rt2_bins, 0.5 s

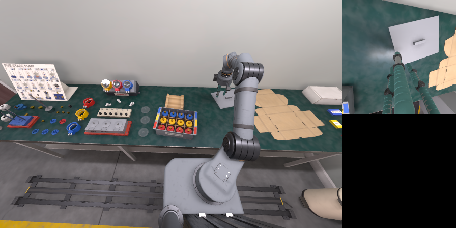R 672 -220 125, 12 -17 -98, 68 -71 21, 46. Base. Head 0 54. Camera 12 169 766, 58 0 -81, 0 -100 0

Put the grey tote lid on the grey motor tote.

0 154 50 118 119 121 128 163 128 128 128 128 128
